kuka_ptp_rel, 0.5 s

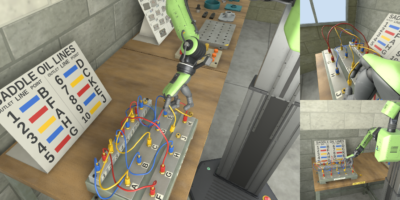R joints -51 74 137 -45 119, 317 -277 155, 16 45 -88, 83 -54 -12, 14, tips 17 26 106, 17 67 108, 7 43 74, -10 40 66. Torso joints 868. Base. Camera 859 -64 706, -64 -40 -65, -55 83 3

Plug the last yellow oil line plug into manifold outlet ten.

PTP_REL {A1 -1.65, A2 10.15, A3 2.14, A4 2.62, A5 4.37}
GRIP(14.0)
SET_middle({middle_x -1.1, middle_y 0.3, middle_z 0.2})
SET_torso({t1 0.9})
